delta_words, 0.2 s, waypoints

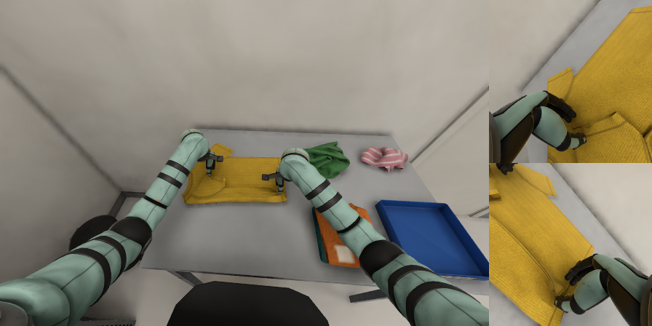R 126 578 375, -1 97 -24, 6 24 97, 30, tips 13 18 104, 18 60 105, 3 61 105. L -138 576 453, -1 97 -24, -7 -24 -97, 30, tips 13 -18 105, 17 -60 106, 4 -60 106. Base. Camera 605, -1 76 65, 100 1 0

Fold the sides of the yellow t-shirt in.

R right 1 down 1 away 8 tipaway 3 open 1t500500500i500500500m500501500 L right 1 down 1 away 8 tipaway 3 close 1t500500500i500500500m499501500
